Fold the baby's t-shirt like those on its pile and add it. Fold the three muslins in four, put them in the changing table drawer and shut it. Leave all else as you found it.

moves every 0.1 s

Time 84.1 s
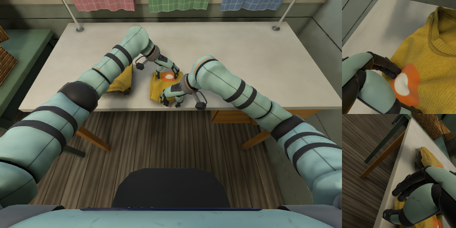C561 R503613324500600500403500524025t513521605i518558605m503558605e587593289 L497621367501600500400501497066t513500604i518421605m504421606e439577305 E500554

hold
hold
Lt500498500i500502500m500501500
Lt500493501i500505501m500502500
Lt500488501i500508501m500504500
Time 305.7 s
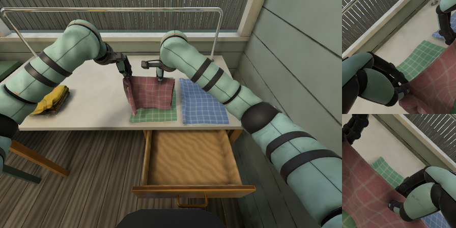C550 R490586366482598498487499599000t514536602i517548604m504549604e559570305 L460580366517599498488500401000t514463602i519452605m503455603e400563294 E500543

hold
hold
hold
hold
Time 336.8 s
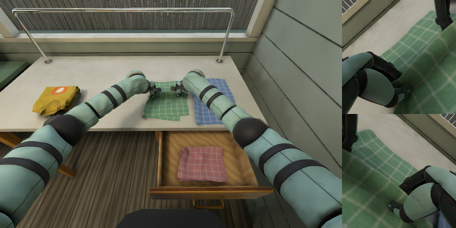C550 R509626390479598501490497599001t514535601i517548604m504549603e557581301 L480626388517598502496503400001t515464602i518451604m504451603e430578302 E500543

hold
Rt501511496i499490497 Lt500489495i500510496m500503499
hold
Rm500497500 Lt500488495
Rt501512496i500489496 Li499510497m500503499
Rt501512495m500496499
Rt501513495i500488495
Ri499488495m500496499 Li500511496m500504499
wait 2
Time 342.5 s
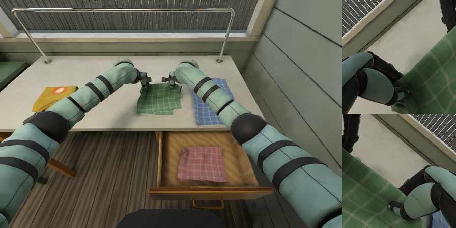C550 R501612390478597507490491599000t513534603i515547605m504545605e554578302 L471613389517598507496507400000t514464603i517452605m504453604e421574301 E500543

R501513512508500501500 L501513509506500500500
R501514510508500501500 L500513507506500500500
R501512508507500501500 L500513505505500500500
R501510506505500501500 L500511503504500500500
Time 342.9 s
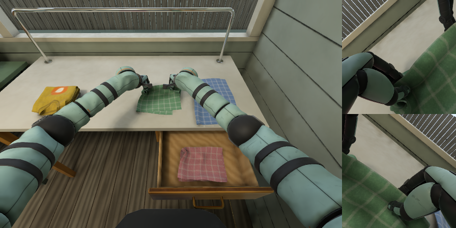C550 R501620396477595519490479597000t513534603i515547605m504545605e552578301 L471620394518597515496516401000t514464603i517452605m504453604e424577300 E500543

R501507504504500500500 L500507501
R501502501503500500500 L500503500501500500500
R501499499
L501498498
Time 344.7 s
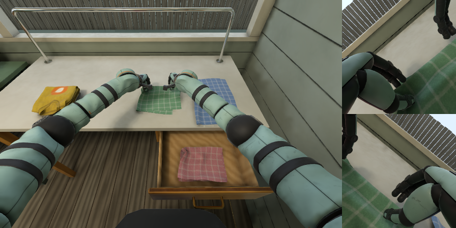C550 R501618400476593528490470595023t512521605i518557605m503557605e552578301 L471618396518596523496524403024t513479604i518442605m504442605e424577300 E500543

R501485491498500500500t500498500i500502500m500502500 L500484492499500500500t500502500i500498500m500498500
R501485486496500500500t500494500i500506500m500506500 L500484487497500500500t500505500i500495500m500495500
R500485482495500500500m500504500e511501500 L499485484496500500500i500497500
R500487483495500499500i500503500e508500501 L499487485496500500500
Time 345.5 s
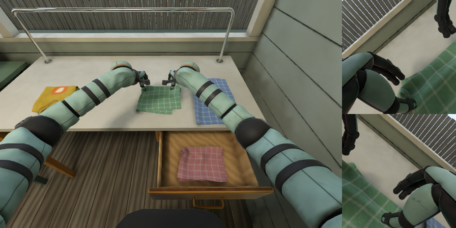C550 R501610391477596519490479597035t512515605i518563605m503563605e558581301 L470610389518597517496518402035t512484604i518437605m504437605e417576298 E500543

hold
hold
R500497498
R499498496499500500500t501501500i500499500m500499500 L499499496499500500500m500501500
R498499491497500500500 L498499491498500500500
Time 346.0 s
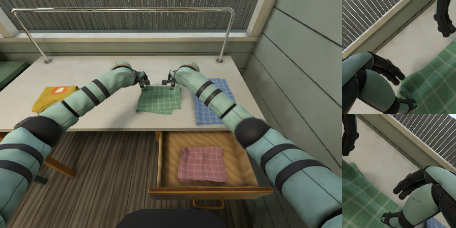C550 R501610390477596517490480597035t512516605i518563605m503563605e558581301 L470610388518597516496517401035t512484604i518437605m504437605e416576298 E500543

R496501485496500499500t500502500m500498500 L496501486496500500500t500497500i500502500
R495504481495501499500t500501500i500499500 L495504482495500500500t501493499i500505499m500502499
R494507480493501499500t500503500i500498500 L494506480494500500500t500498500i500502500m500501500
R494509480493501499500t500501500i500499500 L495509480494500500500t500494499i500504499m500503499
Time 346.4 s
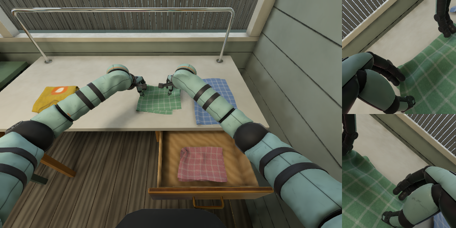C550 R498613382479597509491489599031t513518605i518561605m503561605e558584299 L468613380518598508496509400028t513480604i518440605m504439605e412577296 E500543

R495512482494501498500 L495512482494500501500t500502500i500499500m500501500
R497515484494501498500 L496515484495500501500
R498517488495501498500 L498517487496500500500t500504501m500499501
R499519492496501498500 L499519491497500500500t500502501
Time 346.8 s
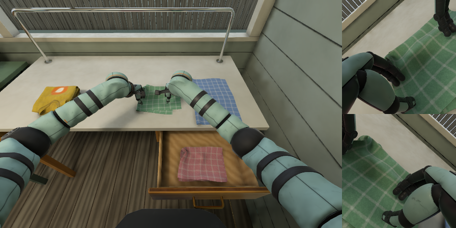C550 R497621377482598502492497600031t513518605i518561605m503561605e556587297 L466621374517598502496502400030t513482604i518440605m504439605e409580293 E500543

R500517495498501499500 L500517495498500500500
R501513497 L501513497
R501508498 L501508498
hold
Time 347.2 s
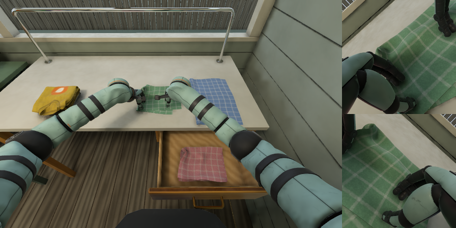C550 R497626376482598501493498600031t513518605i518561605m503561605e556589296 L466626373517598501496501400031t513483605i518439605m504439605e410582292 E500543

hold
hold
R501500496t500499500 L501501497
R501500492 L501501493
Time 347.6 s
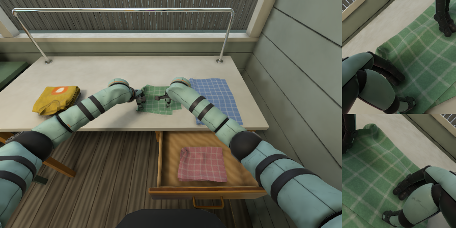C550 R497626375483598501493498600030t513518604i518561605m503561605e556590296 L466626373517598501496501400030t513482605i518439605m504438605e409583292 E500543

R501500488 L500500489m499501500
R500500485e507506496 L500500486t500501500
R500500483m501499501e510505497 L500501484
R501500482e510506496 L500501484e492500495
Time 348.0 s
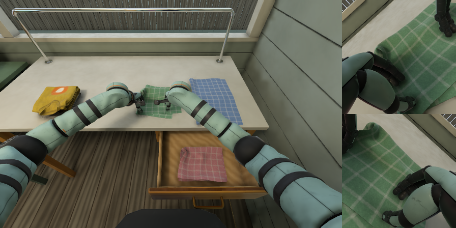C550 R497626369483598501493497600031t513518604i518561605m504562605e559593294 L466626367517598501497502400029t513481604i518439605m503439605e406584289 E500543

R501500482 L501500483t499502500
R501501482m500498500 L501500483
R501501481t499498500 L500500483
R500500481 L500501483t500502500
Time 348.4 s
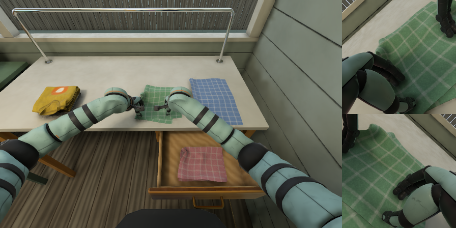C550 R497626361482598502493497600031t513518604i518561605m504561605e562597291 L466626360517598501497502400030t512482604i518439605m503439605e402584286 E500543

R500500481m499499500 L500500483m501501501
R501501482t500499500m499499500 L500500483
R501501483 L500501484
R500500484 L500501486
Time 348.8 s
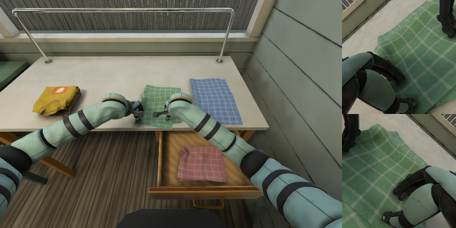C550 R497626354482598502493497600031t512517604i518561605m503560605e564601287 L466626354517599501496502400031t513483604i518439605m504439605e399585283 E500543

R500500487 L501501488
R501501490 L501501491
L501501494m499500500
Rm500500501
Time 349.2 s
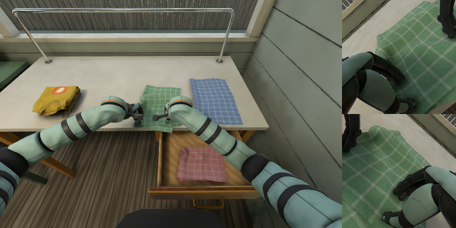C550 R497626351482598501493497600031t513517604i518561605m503560605e565603285 L466626351517599501496502400031t513483604i518439605m504439605e398586282 E500543

R500500498 L500501499
Rt500500501
hold
Lt500500501m500499501
R500501496 L500500497
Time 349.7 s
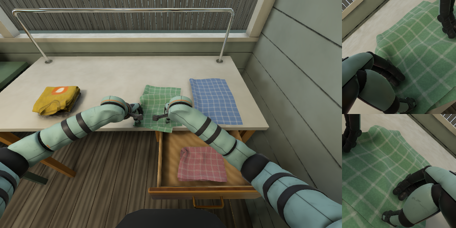C550 R497626351483598501493497600030t513518605i518561605m503561606e565603285 L466626351517599501496501400031t513483605i518439605m503439605e398586282 E500543

R500501493t500499500 L500500494
R500501490 L500501491
R501501487 L500501488
R501501485e504505495 L500501486t500501499
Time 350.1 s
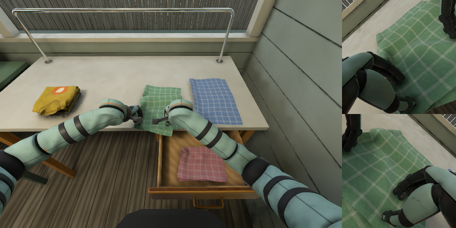C550 R497626347482598502493497600030t513518605i518561605m503561606e565605283 L466626347517599501496501400030t513482605i518439605m503438605e396586280 E500543

R500501484m500500499e504505495 L501501486
R500501484t500499499 L501501486
R501501484 L500501486t500501500m500501500
R501500485 L500501486
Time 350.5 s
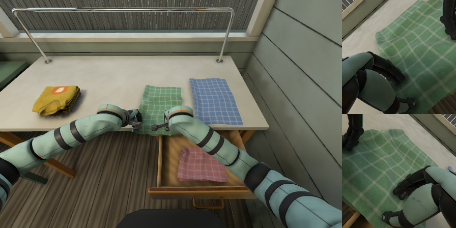C550 R497626340482598501493497600031t513517604i518561605m503562604e567607280 L466626341517599501496502400031t513483604i518439605m504438605e394587278 E500543

R500500486m500499501 L501501487
R500500488 L500501490
R501500491 L500500492
hold
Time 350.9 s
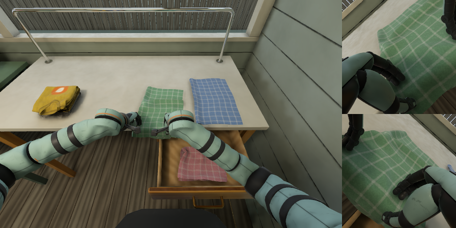C550 R497626336482598501493497600032t513517604i518561605m503562605e567609277 L466626338517599501496502400031t513483604i518439605m504438605e393587276 E500543

hold
Rm500498501 Lm500501500
hold
hold
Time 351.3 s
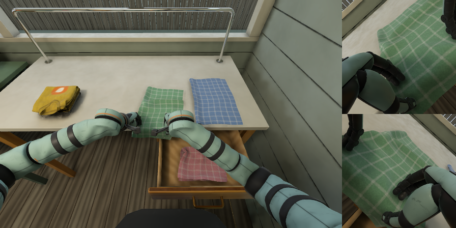C550 R497626336483598501493497600031t513517604i518561605m503561606e567610277 L466626338517599501496501400031t513483604i518439605m504439605e393587276 E500543

R500501498t500501500 Lm499501501
hold
hold
Lm500501501
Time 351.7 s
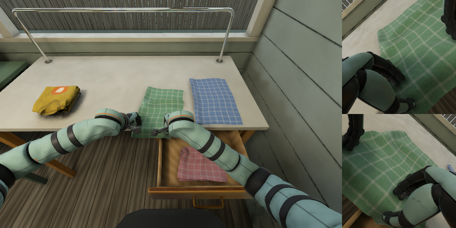C550 R497626336483598502493497600031t513518604i518561605m503561606e567610277 L466626338517599501496501400031t513483604i518439605m503439605e393587276 E500543

Rm500498500
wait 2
Rm500499500
Lm500500501
Lm500499500
L501501498
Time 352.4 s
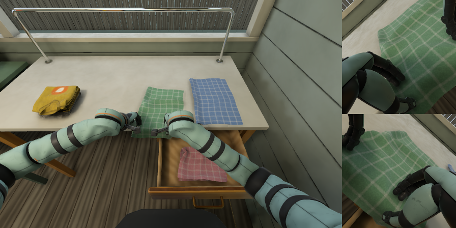C550 R497626336483598501493497600030t513518604i518561605m504560605e567610277 L466626338517599501496502400031t513483604i518439605m503439605e393587276 E500543

R500498499m500500501
R501494499
R501489500m500501500
R502487502
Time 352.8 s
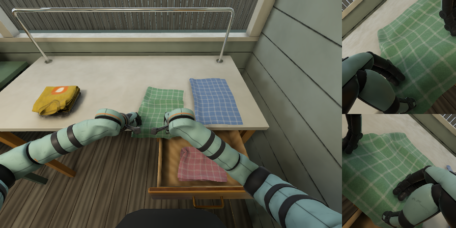C550 R497623336482598501493498600030t513518604i518561605m504560606e566609277 L466626337517599501496501400031t513483604i518439605m503439605e393587276 E500543

R505488504
R509493507
R514496511
R517498513
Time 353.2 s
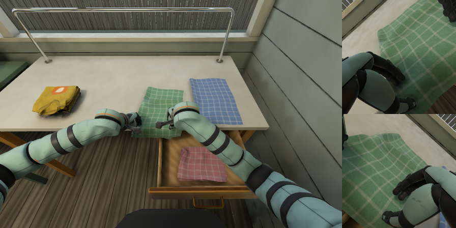C550 R501621340482598501493498600031t513518604i518561605m504561605e568608279 L466626337517599501496501400031t513483604i518439605m503439605e393587276 E500543

R519499514e515492506
R517499514
R513501512
R509508508 Lm500500501
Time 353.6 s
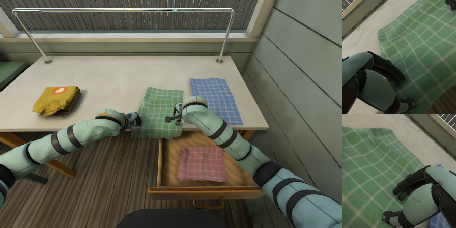C550 R508622346482598501493498600031t513518604i518561605m504561605e573605281 L466626337517599501496501400031t513483604i518439605m503439605e393587276 E500543

R506512504
R503512501
R501508500
Lm501501501
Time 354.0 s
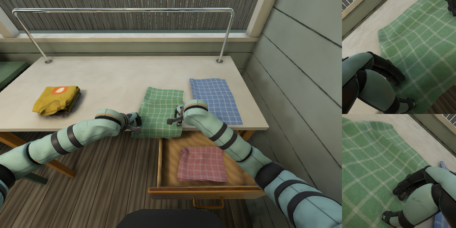C550 R509626348482598501493498600030t513518604i518561605m504561605e575606280 L466626338517599501496502400031t513483604i518439605m503439605e393587276 E500543

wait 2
Lm500500501
hold
Rt500500501
R500501498 Lm499499501
R500501496m500501502
R500501494t500499500
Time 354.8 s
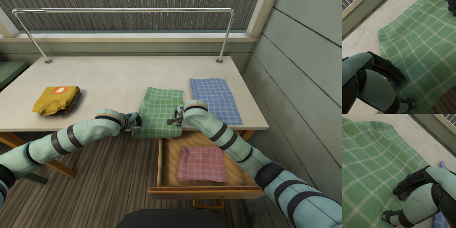C550 R509626347482598501493497600030t513519605i518561605m504561605e575606280 L466626338517599501496502400031t513483604i518439605m504440605e393587276 E500543

R500502491
R500502489m499500501
R499502488m499499500
R499502488
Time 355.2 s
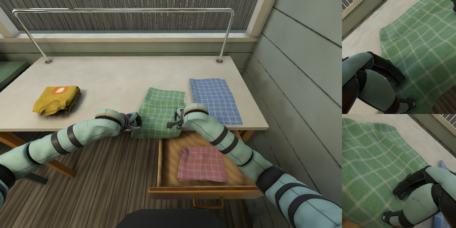C550 R508626344483598502493497600032t513517605i518561605m503563606e575608278 L466626338517599501496502400031t513483604i518439605m503439605e393587276 E500543

R500502488m500498500
R500502490 Lm500498500
R500502492m500498501
R500502494
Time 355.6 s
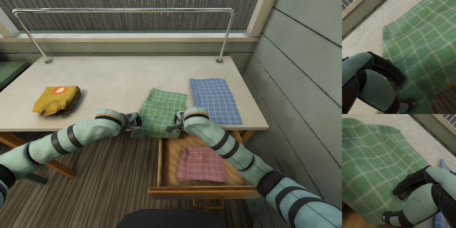C550 R508626340483598502493497600032t513517605i518561605m503562605e575609276 L466626338517599501496501400031t513483604i518439605m504439605e393587276 E500543

R500502496
Rm500498500 Lm500499501
Rm500498500
R500502498
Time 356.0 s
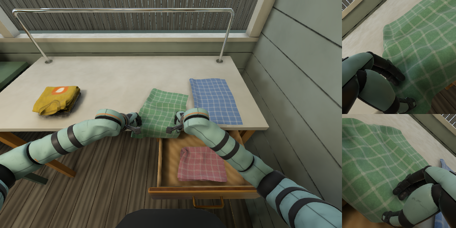C550 R508626339483598502493497600031t513517605i518561605m503561605e575610275 L466626338517599501496501400031t513483604i518439605m504439605e393587276 E500543

Lm499498502
Rm500498501
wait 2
L500501500
R500498499 L500497500i500499500
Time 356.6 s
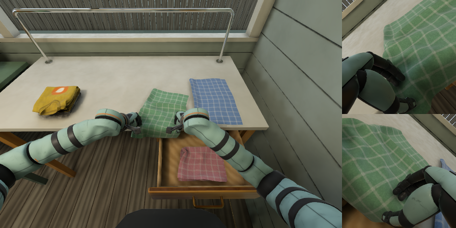C550 R508626339483598502493497600031t513517605i518561605m503560605e575610275 L466626338517599501496502400031t513483604i518439605m503439605e393587276 E500543

R500492499 L500491500m500497501
R501485500 L501485503t500502500i500498500m500496500
R503480501m500501499 L502482505m500498499
R504481503m500502499 L504483510t500505500i500495500m500496499
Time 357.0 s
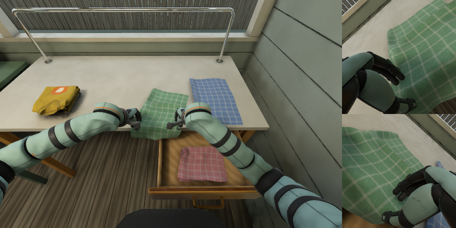C550 R509620339483598501493498600030t513517605i518561605m503560605e575609276 L466620339517598500496501400035t512484604i518437605m503435606e393585278 E500543

R506483507e502491511 L507485518
R507486511t500499500i500501500m500502500 L509488525t500505500i500495500m501496499
R509488514 L510491530t500506500i500494500m501496500
R509490516t500499500i500502500m500502500 L510494530
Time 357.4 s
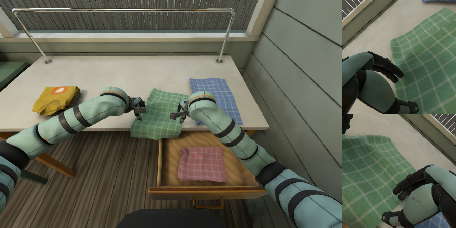C550 R512614345482598501493498600032t512517605i518562605m503562605e575605281 L470616351517599500496500400048t512491604i518430605m504430605e399582285 E500543

R507491516t500499500i500501500m500501500 L509497529t500506500i500494500m500494500
R506492517t500498500i500501500m500501500 L507500527t500504500i500497500m500496500
R505493518i500501500m500501500 L506502524t500506500i500495500m500494500
R505494516 L506503521t500504500m500497500
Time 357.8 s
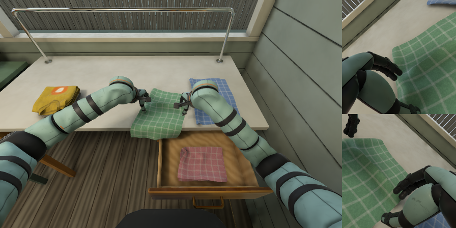C550 R514612353482598501493498600035t512515605i518563605m503563605e575601285 L473616363517599500496500400059t512497604i518425605m504424605e407581291 E500543

R504495513i500501500m500501500 L504504517t500504500i500495500m500496500
R502497508 L502502510i500497500
R501498503 L501500503
hold
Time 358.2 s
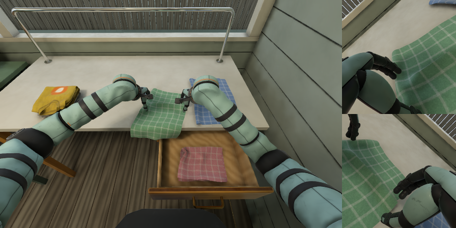C550 R515611356482598501493498600036t512515605i518564605m503564605e575599287 L474618367517599500496501400065t512499604i518421605m504422605e410581293 E500543

hold
hold
R499499504502500500500t500501500i500499500m500499500 L500499497500501500500
R497499510504501501500t500503500i500497500m500497500 L499499495500503500500i500501500
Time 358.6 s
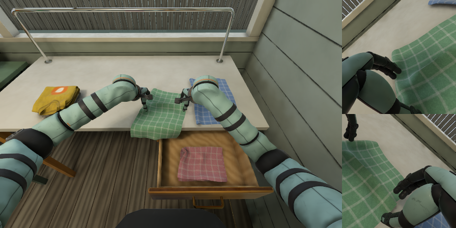C550 R515611358482598503493496600036t512515605i518563605m503564605e575599287 L474618367517599500495501400065t512499604i518421605m504422605e410581293 E500543

R496499516505501501500t501504500m500499500 L498499493500504500500
R495499520507501501500t501509498i500494499m500497499 L498499491500505500500m500501500
R494500523509501501500t500504500i500496500m500496500 L498499490500505500500
R493500524509501501500t500504500i500497500m500498500 L498499490500504500500t501499500
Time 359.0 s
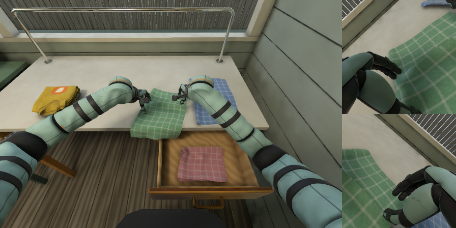C550 R512612368481597513495486599024t513522604i518558605m503560605e573597289 L473618363517599499488501401065t512500604i518422605m504422605e407582291 E500543

R493500524509501501500t500499501 L499500489500503500500
R493502524510502502500t500503500i500495500m500496500 L499501489i500502500
R493505525511502502500t500504500 L499501488t500499500i500501500
R493507526512502501500i500495500m500495500 L500502487m500501500e494500496
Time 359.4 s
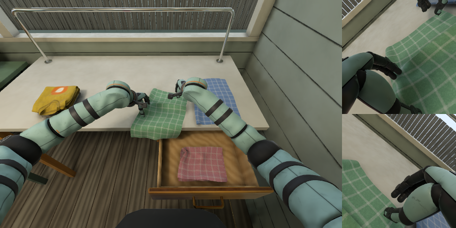C550 R509614380480594528498471596018t513525604i518554605m503556605e569595291 L472619358517599499486501401063t513498604i518423605m504422605e404582289 E500543

R493512525511502501500t500504500i500495500m500495500 L500505488
R493516522510501501500t500504500m500495500 L499507489
R495517514507501501500m500495500 L499509492
R498517506504501501500t500504499i500497499m500499500 L500509496
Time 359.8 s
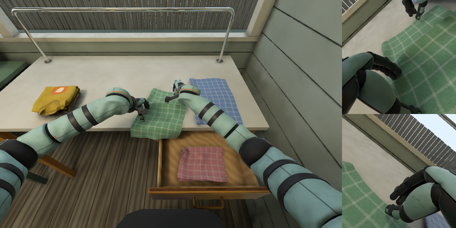C550 R507621389480590539500460592008t513529604i518549605m503550605e564594293 L472623355517598499486501401062t513498604i518423605m504423605e402584286 E500543

R500515501502500501500t500510497i500493498m500497499 L501509498
R501512499t500501500i500499500m500499500 L501508499
R501507499t500504499i500497499m500498499 L501504499
Rt499496502i500504501m500500501
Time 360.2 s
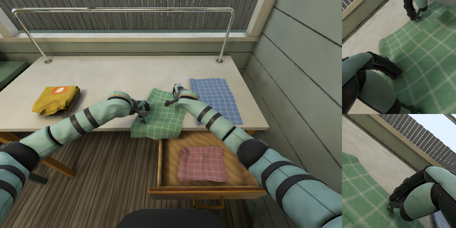C550 R506626389479589540500459591000t513534603i518546604m503549604e562595292 L472626355517599499486501401062t513498604i518423605m504423605e402586286 E500543

Rt499495502i500503501
Rt499494502
Rt499494501
Rt499493501 Lm499500501
hold
Rt499493502
